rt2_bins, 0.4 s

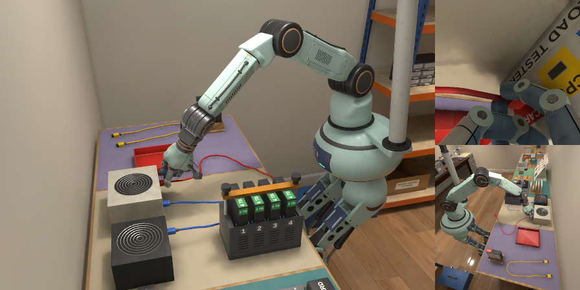R 652 156 56, 41 -19 -89, 91 9 40, 18, tips 0 29 102, 10 -6 143, -10 -5 143. Base. Camera 693 1175 757, -18 -85 -49, -98 21 -2

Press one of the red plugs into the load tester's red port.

0 118 128 128 128 128 128 217 128 128 128 128 128 128 128 128 128 128 128 128
